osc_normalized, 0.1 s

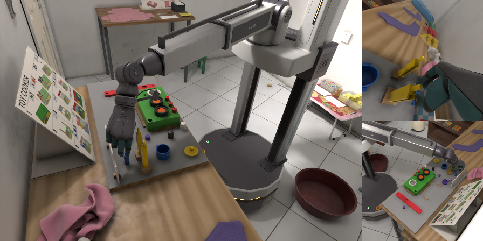R 874 177 927, 12 -9 -99, 56 83 -1, 24, tips 15 28 122, 24 66 123, 6 67 123, -9 31 79, -18 32 70. Base. Camera 1079 712 1473, -49 -62 -61, -81 59 4

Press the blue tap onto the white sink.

[-0.002, -0.003, 0.000, 0.000, 0.000, 0.000, 0.48, 0.000, 0.000, 0.000, 0.000, 0.000, 0.000, 0.000, 0.000, 0.000, 0.000, 0.000, 0.000, 0.000, 0.000, 0.000, 0.000, 0.000, 0.000]
